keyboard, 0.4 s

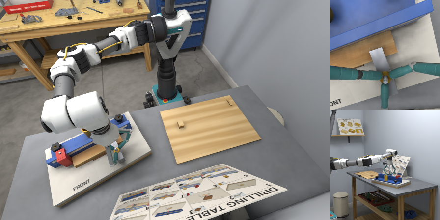R -203 604 248, -1 100 1, 95 2 -31, 17, tips 0 -12 165, 14 8 167, -14 7 167. Base. Camera 654, -2 79 61, 100 2 0

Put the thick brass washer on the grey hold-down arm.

> z6 thumb 0 -5 1 index 5 2 0 middle -5 3 1
